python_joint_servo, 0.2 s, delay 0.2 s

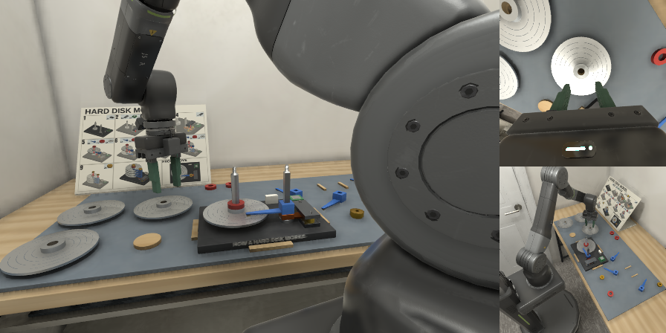R joints -25 49 77 0 54 -11, 588 175 79, -1 0 -100, 58 -82 0, 48. Torso joints 476. Base. Camera -23 175 261, 92 -32 -24, -34 -94 -3
arm.servo_j([-0.436, 0.854, 1.347, 0.004, 0.949, -0.184])
arm.gripper.move(0.048)
torso.move(0.476)
base.move(0.000, 0.000, 0.000)

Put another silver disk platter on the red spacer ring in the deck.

arm.servo_j([-0.446, 0.919, 1.300, 0.005, 0.925, -0.176])
